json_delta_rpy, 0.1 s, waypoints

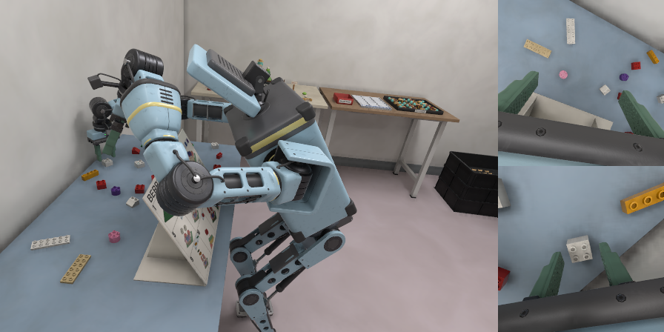R 686 -282 43, 1 0 -100, 76 66 1, 49. L 553 165 325, 43 -7 -90, -2 -100 7, 110. Base. Camera 376 967 681, -21 -86 -47, -98 18 9

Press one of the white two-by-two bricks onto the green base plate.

{"right": {"position": {"x": 0.4, "y": -2.1, "z": -8.7}, "rotation": {"roll": -0.1, "pitch": 0.2, "yaw": -0.3}}, "left": {"position": {"x": 0.7, "y": -1.1, "z": 0.6}, "rotation": {"roll": -0.1, "pitch": 0.1, "yaw": 0.2}}, "base": {"forward": -0.2, "left": -0.1, "turn_left": 0.0}}
